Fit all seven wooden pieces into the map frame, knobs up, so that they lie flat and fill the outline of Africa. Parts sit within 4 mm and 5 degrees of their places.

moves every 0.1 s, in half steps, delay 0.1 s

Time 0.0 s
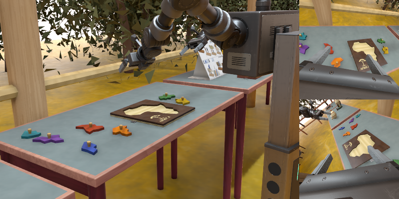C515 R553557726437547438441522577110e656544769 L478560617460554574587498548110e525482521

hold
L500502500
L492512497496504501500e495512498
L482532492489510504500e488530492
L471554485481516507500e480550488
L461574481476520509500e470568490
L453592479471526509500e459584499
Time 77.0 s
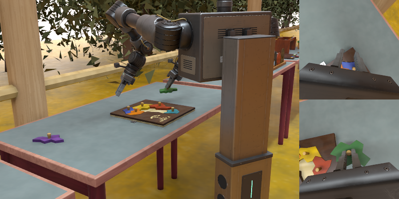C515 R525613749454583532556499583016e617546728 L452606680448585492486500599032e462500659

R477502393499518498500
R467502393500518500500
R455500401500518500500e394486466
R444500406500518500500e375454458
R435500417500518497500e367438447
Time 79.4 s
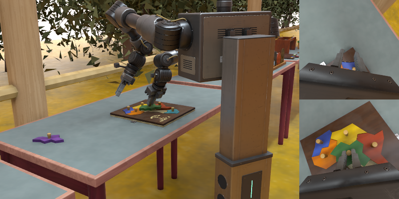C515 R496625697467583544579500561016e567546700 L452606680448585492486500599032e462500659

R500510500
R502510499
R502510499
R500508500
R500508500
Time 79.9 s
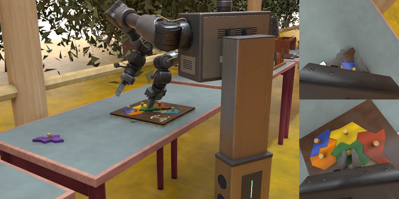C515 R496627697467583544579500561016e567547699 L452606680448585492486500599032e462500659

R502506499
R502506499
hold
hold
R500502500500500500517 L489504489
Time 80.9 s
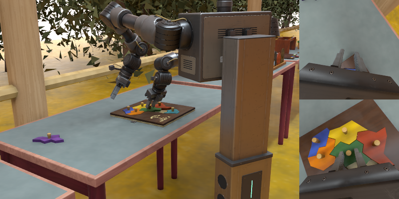C515 R496629697466583544579500561033e568548699 L445608672448585493486500599032e453502653

R511456504 L422520416e416530406
R525442513 L422518416e424530402
R552446528e527442545 L423520415e427532390
R578458541e539420556 L422516416e433528379
R595476547e550420560 L425516417500496500500e443534379
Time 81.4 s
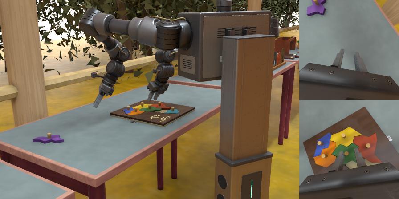C515 R501618700466583544579500561033e571540705 L424614651448585492486500599032e433509629

R602482549e564438559 L423512415500490500500e453530375
R602490549 L424512412500478500500e466536385
R602492549499500498500 L426510408500466500500e477532396
R601492551 L426506408502460499500e484522411
R601490551499500498500 L428502409502460499500e490512422
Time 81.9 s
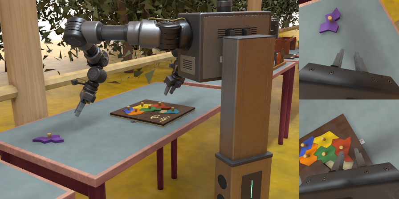C515 R526613712466583544579500561033e588527720 L405617629450585485472500596032e422517599

R599490549 L430500407502460499500e493512427
R598490548499500498500 L430502407500462500500e497520431
R597490549 L435510414500466500500e499518447
R597490549e631504522 L444520425500470500500e500522464
R601492551 L461528450500480500500e501522479
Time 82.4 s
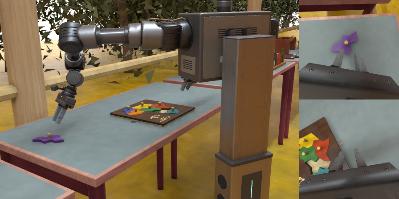C515 R551611724467584543579500561033e616524730 L387619606459586470441500581032e421521580

R599492549499498498500 L482528476
R601490551 L494518492
R598490548 L499506498501500502500
R598490548
R595490547
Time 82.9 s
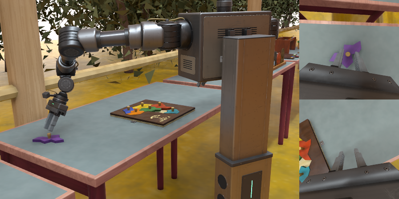C515 R576608737467584543579499562033e652525731 L381624599462586467434500575032e421525578

R590490547e613494460
R580490541
R563492532499500498500
R542496521
R519498511
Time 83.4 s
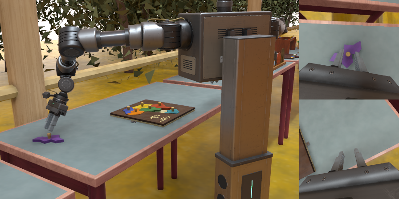C515 R598606748467585542579500562033e679524721 L381624599462586467434500575032e421525578

hold
R500500500
hold
hold
hold
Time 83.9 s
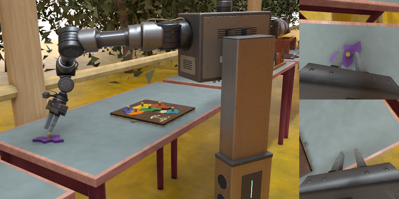C515 R600606749468585542579499562033e681524720 L381624599462586467434500575032e421525578

hold
L501500502
hold
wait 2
L500514500
L500528500e501518507
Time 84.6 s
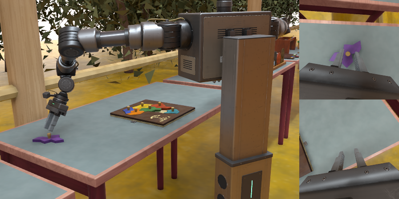C515 R600606749468585542579499562033e681524720 L381624599462586467434500575032e421525578

L500536500
L499532498
L500520500
hold
L501498502500500500500
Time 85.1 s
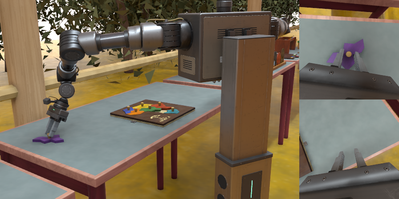C515 R600606749468585542579499562033e681524720 L381631599462586467434500575032e421529580

L500498500500500500468
L500500500
hold
hold
hold
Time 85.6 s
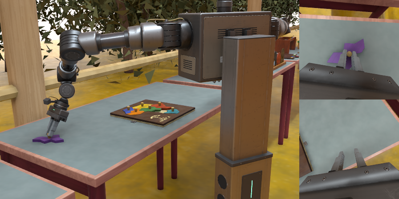C515 R600606749468585542579499562033e681524720 L381631599462586467434500575016e421529580

hold
L500486500
L501468502
L502444509500502500500
L504428522
L508428552500510500500
L511442583498518501500
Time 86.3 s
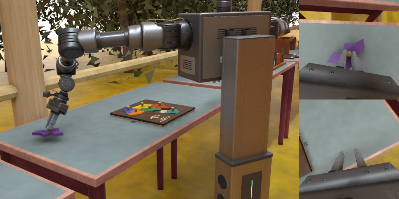C515 R600606749468585542579499562033e681524720 L382621601462586467435500576016e421525577

L513466601497530500500
L515486603497536500500
L515498600500540500500e501492553
L517500593503540500500e502490544
R500498497 L520498591502540499500
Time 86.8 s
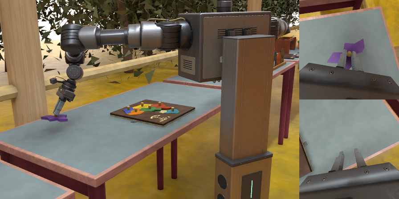C515 R600606749468585542579499562033e681524720 L385613624455586477456501590016e421522589

L525498590500540500500
L529500592500540500500
L530500591500540500500
L533500588500540500500
L538500584502540499500
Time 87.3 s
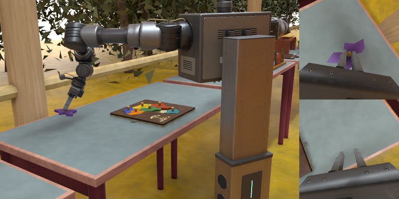C515 R600606749468585542579499562033e681524720 L391613648450586494490501600016e422521600

L544500582503540500500
L549498579501540502500
L555498576500540500500
L559498576500540500500e508494537
L564500569502538499500e509492534
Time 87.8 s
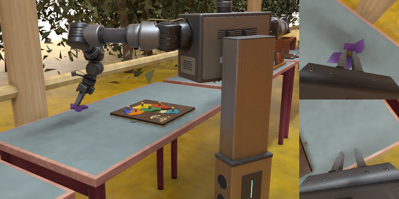C515 R600606749468585542579499562033e681524720 L403613669451586513525500597016e424521609

L571500564502540499500
L577500556500540500500
L578498551500540500500
L583498544500540500500
L587498536502540499500
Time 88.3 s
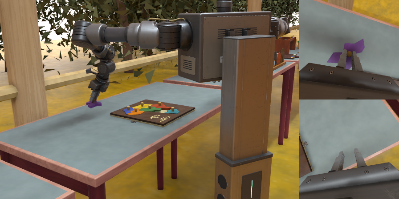C515 R600606749468585542579499562033e681524720 L421613685458586529557500582016e427520617

L589500529502540499500e506496518
L591500523500540500500
L594500516500540500500
L595500512499540498500
L593500506499540498500
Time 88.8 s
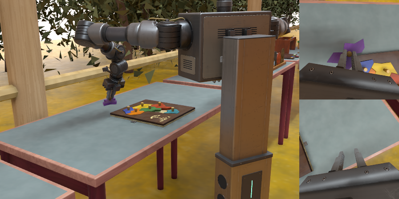C515 R600606749468585542579499562033e681524720 L444613692471586542582500557016e429520622

L594498503502540499500
L596500499502540499500e509500518
L594500497500538500500e514500527
L594498497500538500500
L596500499500540500500
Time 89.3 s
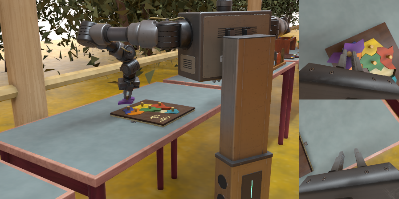C515 R600605749468585542579499562033e681523720 L468613692487586549597500525016e431521627

L594498500500540500500
L596500496499540498500
L600500495499540498500e525506541
L606500496502538499500e535506548
L610508498502528499500
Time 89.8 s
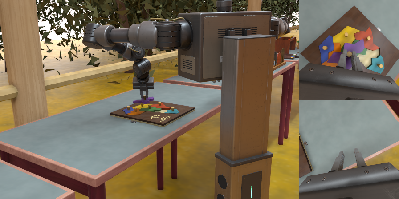C515 R600606749468585542579499562033e681524720 L492613692505586550600500490016e436524636

L609520496500520500500
L583538496500510500500
L552548498500504500500
L522544498
L506532498
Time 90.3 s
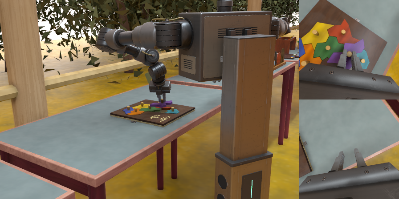C515 R601606749468585542579500562033e681524720 L515620691513586549597500475016e448532650

L499518498
hold
L500500500
hold
hold
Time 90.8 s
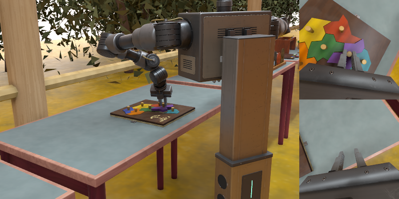C515 R600605749468585542579499562033e681524720 L516624691513586549597500475016e449536650

hold
hold
hold
hold
hold
